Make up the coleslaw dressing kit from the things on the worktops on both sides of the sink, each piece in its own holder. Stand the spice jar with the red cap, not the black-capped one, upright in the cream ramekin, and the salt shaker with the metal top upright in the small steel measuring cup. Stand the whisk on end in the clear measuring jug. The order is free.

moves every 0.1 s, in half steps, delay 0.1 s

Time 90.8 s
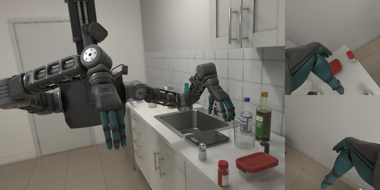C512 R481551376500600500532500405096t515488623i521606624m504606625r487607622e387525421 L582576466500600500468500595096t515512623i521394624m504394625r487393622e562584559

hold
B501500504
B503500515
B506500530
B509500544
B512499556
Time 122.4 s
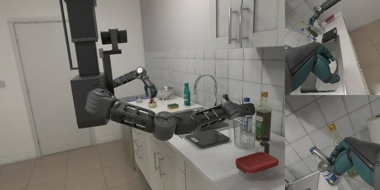C512 R639592524522545586597484484015t515529624i521560624m504557625r488554621e520580456 L510588648500600500439500579047t515484625i521422626m503422626r488422622e414570680

Rt500516495i500493498m501494497r500498499
Rt500505499i500498499m500498499r500499500
Rt500499500i500501500m500501500r500501500
Rt500497500i500503500m500503500r500504500
Rt500495500i500505500m500505500r500505500
Rt500485499i500518500m500519499r500519500
Rt500486500m500517500r500523500
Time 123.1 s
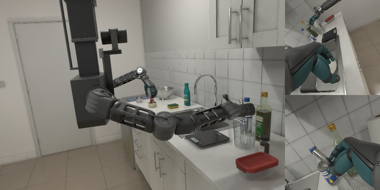C512 R639592524522545586597484484021t515526624i521563625m504560625r488557621e520580456 L510588648500600500439500579047t515484625i521422626m503422626r488422622e414570680

Rt500491500m500517500
Ri500505500m500508500r500510500
Rm500504500
hold
hold
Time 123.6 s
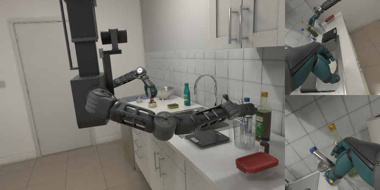C512 R639592524522545586597484484052t515513624i521580625m504580625r488581622e520580456 L510588648500600500439500579047t515484625i521422626m503422626r488422622e414570680

R498498498
R495488481
R492478462
R488464448
R485454441
R484440437
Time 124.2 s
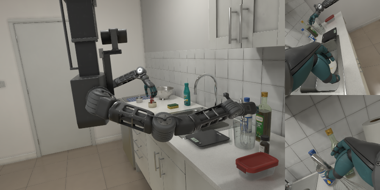C512 R637588517522545586597484483052t515513624i521580625m504580625r488581622e518579449 L510588648500600500439500579047t515484625i521422626m503422626r488422622e414570680

R484432435
R486438445
R490454460
R495476481
hold
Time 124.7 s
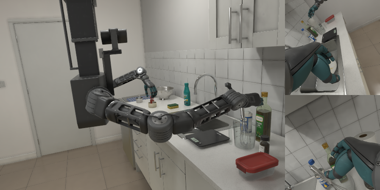C512 R634573503522545586597484484052t515513624i521580625m504580625r488581622e514573438 L510588648500600500439500579047t515484625i521422626m503422626r488422622e414570680

hold
hold
hold
hold
hold
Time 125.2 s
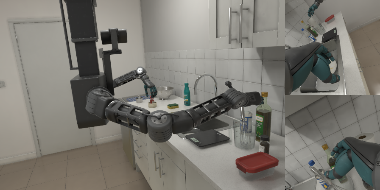C512 R633571502522545586597484484052t515513624i521580625m504580625r488581622e514573438 L510588648500600500439500579047t515484625i521422626m503422626r488422622e414570680

hold
hold
hold
hold
hold
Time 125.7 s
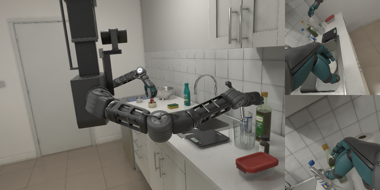C512 R633571502522545586597484484052t515513624i521580625m504580625r488581622e514573438 L510588648500600500439500579047t515484625i521422626m503422626r488422622e414570680

done
